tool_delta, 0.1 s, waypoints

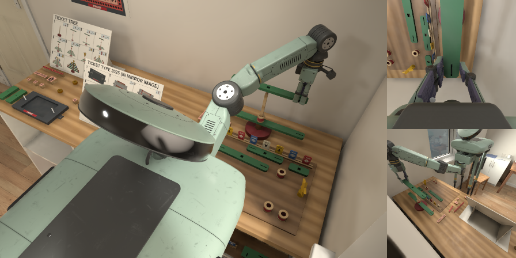R 418 720 852, 0 100 0, 49 0 87, 33. Base. Camera 986, 0 73 69, 100 0 0

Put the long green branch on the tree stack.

R500500515500500500486 B500500500
